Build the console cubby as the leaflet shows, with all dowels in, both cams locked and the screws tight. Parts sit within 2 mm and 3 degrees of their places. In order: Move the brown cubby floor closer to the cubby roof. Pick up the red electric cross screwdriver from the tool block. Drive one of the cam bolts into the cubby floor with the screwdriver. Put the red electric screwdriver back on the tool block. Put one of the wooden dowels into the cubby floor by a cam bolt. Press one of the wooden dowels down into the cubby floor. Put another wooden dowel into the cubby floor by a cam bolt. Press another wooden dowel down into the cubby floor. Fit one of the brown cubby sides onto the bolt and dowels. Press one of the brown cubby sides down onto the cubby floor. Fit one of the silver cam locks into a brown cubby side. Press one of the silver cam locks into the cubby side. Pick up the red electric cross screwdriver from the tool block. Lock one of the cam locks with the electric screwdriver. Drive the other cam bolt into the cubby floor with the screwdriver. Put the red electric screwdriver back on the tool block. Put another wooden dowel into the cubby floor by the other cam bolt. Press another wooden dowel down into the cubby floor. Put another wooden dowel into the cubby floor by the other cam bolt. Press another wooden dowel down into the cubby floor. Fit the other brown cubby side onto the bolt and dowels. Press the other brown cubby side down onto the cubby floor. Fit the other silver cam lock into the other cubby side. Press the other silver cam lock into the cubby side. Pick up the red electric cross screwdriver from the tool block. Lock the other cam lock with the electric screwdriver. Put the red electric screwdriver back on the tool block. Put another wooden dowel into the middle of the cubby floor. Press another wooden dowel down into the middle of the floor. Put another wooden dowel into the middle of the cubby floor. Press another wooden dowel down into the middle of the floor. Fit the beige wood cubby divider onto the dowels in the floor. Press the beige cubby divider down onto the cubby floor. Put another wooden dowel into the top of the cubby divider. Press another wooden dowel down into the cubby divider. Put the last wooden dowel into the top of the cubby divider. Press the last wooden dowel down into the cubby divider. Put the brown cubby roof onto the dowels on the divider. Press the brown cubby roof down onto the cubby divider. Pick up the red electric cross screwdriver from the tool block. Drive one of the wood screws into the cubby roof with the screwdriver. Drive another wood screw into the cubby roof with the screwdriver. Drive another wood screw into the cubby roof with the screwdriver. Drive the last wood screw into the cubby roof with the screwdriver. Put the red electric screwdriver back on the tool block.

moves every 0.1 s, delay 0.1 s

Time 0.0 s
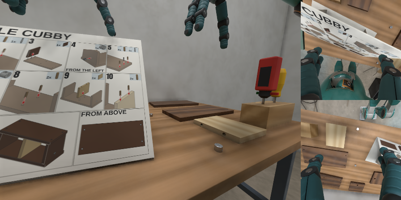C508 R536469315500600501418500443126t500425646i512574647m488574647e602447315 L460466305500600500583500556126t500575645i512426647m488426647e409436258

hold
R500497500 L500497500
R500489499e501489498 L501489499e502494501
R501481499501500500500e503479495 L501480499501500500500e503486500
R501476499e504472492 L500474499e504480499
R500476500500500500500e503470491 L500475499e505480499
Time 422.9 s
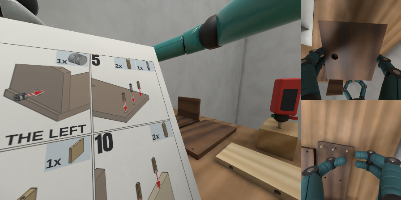C508 R485525368494599487428505569017t500482629i512516631m488516631e551458337 L453519314517592534423491563114t500566646i512435647m488435647e397439241

B500478500
B500474501
B500471501
B500468500
B500466500
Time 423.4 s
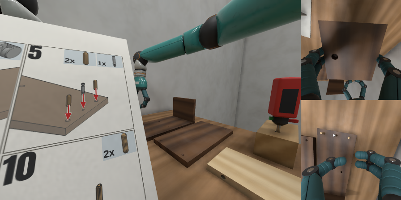C508 R485525368494599487428505569017t500482629i512516631m488516631e551458336 L453519314517592534423491563114t500566646i512435647m488435647e397439241

B500464501
B500464501
B500464500
B500465500
B500466500
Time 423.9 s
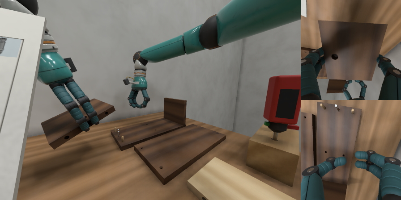C508 R485525368494599487428505569017t500482629i512516631m488516631e551458336 L453519314517592534423491563114t500566646i512435647m488435647e397439240

B500469500
B500472501
B500476501
B499480500
B499484500
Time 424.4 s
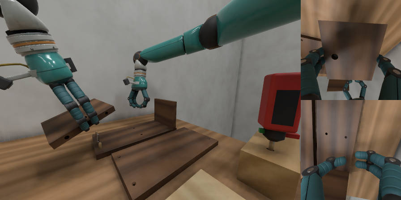C508 R485525368494599487428505569017t500482629i512516631m488516631e551458336 L453519314517593534423491563114t500566646i512435647m488435647e396439240

B500489500
B500494500
hold
hold
hold
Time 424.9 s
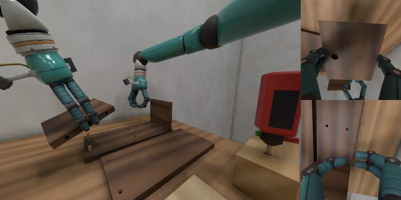C508 R485525368494599487428505569017t500482629i512516631m488516631e551458336 L453519314517593534423491563114t500566646i512435647m488435647e397439240

hold
hold
Rt500498503i500502502m500502502
Rt500486512i500514511m500514511
Rt500468517i500535517m500535517
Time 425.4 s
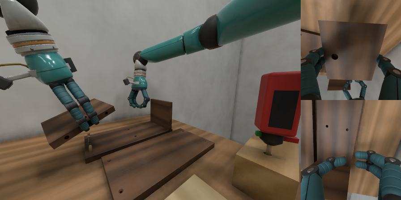C508 R485525368494599487428505569018t500482630i512517631m488517631e551458336 L453519314517592534423491563114t500566646i512435647m488435647e397439240

Rt500455513i500544513m500544513
Rt500462505i500538505m500538505
Rt500474498
Ri500513498m500513498
hold
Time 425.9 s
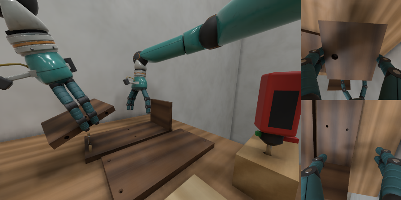C508 R485525368494599487428505569119t500431647i512568648m488567648e551458336 L453519314517592534423491563114t500566646i512435647m488435647e397439240

Rt500498500
hold
R499497499499502500500t500511500i500492499m500492499 L501499500501502500500
R498493497497505500500t500512500i500488500m500488500 L502497500502504501500
R494484493494511501500t500510499i500489499m500489499 L503494500504509503500
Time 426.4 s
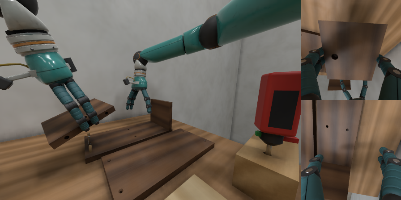C508 R484525368494599486429505570126t500428646i512571647m488571647e551458336 L453519314517592535423490563114t500566646i512435647m488435647e396439240

R491474488490518501500t500507499i500489499m500489499 L505490500507515504500
R489467485487523500500t500506500i500489500m500489500 L508487500510520506500
R487463482485525498500t500506500i500488500m500488500 L509486500512523508500
R486462481483527497500t500506500i500487500m500487500 L509485500513525509500
R485462481482527496500t500507500i500488500m500488500e491488497 L509485501514525509500e497494492
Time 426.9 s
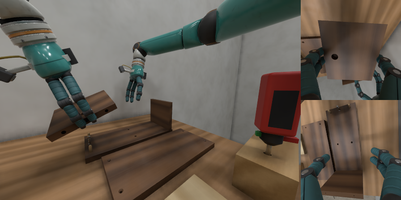C508 R479510361486595471456521588092t500443646i512552647m488552647e549454336 L456514314520588543447473581114t500566646i512435647m488435646e395437238

R485462480482526495500t500508500i500488500m500488500 L510485501514524510500
R485462480481525494500t500509500i500488500m500488500 L509485500514523511500
R485464479480524492500t500509500i500489500m500489500 L509485500515523511500
R484466478480523491500t500509500i500495500m500495500 L508486500515522511500
R483473477481521491500t500509500i500496500m500497500 L507487500514520512500e499494494
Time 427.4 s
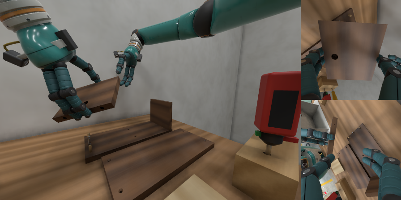C508 R471489349475582448504555584061t500455646i512534647m488533647e544449334 L461505315526579555494444583114t500566646i512435647m488435646e393435234

R485485477484517492500t500511500i500498500m500498500 L507488500513518512500t500476503m500522503e500493495
R489497480489511495500t500502500i500496500m500496500 L506491500510514509500e500495496
R492506485495505498500t500502500i500499500m500499500e505508503 L502494500507509506500
R495509491t500502500i500499500m500499500 L501497499504505503500
Rt500507499i500497499m500497499
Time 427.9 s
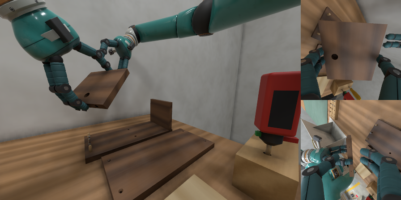C508 R463482337469571436531571563047t500464646i512529647m488529647e543449334 L465500315530572563529430566114t500566646i512435647m488435646e393433232

Rt500501500i500501500m500500499
Rt500502500m500501500 L500500500500500500500
hold
R499501498
R495502494500499500500
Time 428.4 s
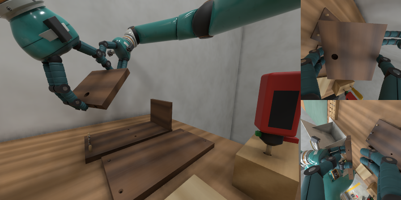C508 R463483337469571436531571563043t500469646i512529647m488529646e544450335 L465500315531571563531430564114t500566646i512435647m488435646e393433231

R493505491499499501500e498507501
R493509489m500501500e500512503
R494511489
R495512488 L500499500
R495511489
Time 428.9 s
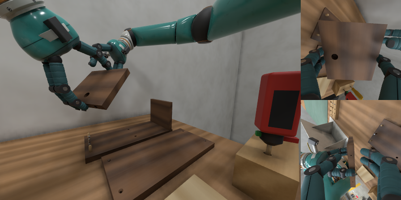C508 R460487331469570435530572563043t500469646i512530647m488530646e543454335 L465500315531571563531430564114t500566646i512435647m488435646e393433231

R496510491
R497506494
hold
hold
Rt500504500i500496500m500496500
Rt500505500i500495500
